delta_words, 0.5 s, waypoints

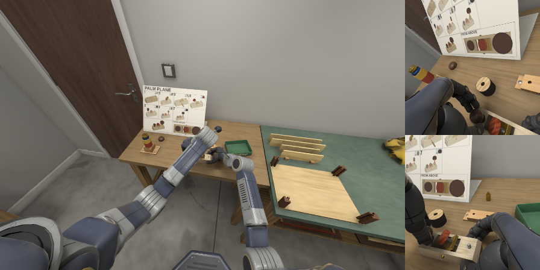R 34 603 453, -66 74 13, 18 -1 98, 32, tips 15 23 124, 24 70 126, 6 70 125, -10 43 56, -22 42 51. L -49 564 464, 1 100 1, 68 0 -73, 25, tips 15 -27 124, 23 -66 126, 7 -67 125, -10 -40 66, -21 -39 60. Base. Head 6 43. Camera 626, 0 68 73, 100 0 0

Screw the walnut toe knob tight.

R down 2 near 1 tipaway 0 close 15t504534488i498482495m500485494r500499500l500500500 L left 1 down 1 cw 48 tipleft 1 close 21t501486496i500507498m500505498r500499497l500500498 B500500500 E500500
